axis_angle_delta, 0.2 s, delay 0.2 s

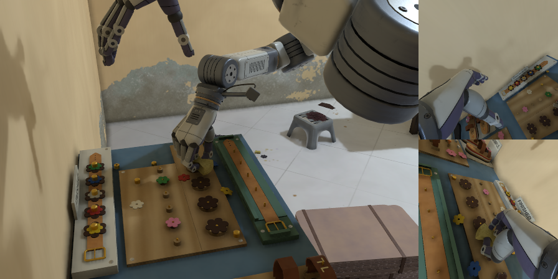R 524 -153 26, 0 0 -100, 68 73 0, 5, tips 17 31 107, 18 58 109, 7 44 72, -9 40 64, -21 39 58. L 611 27 355, 0 0 -100, -100 0 0, 96, tips 15 12 123, 21 -106 124, 4 -106 125, -13 -107 122, -28 -104 102. Base. Camera 608 659 546, -12 -87 -48, -99 14 -1

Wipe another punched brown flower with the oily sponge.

right position: 0.5 -2.5 -0.7; rotation: 0.01 0.00 -1.00 10.4; gripper: 0.2; thumb: 0.0 0.2 -0.1; index: 0.1 -0.5 -0.2; middle: 0.0 0.0 -0.1; ring: 0.0 0.0 -0.1; little: 0.0 0.0 0.0
left position: 0.0 0.0 0.0
base: 0.0 0.0 0.0
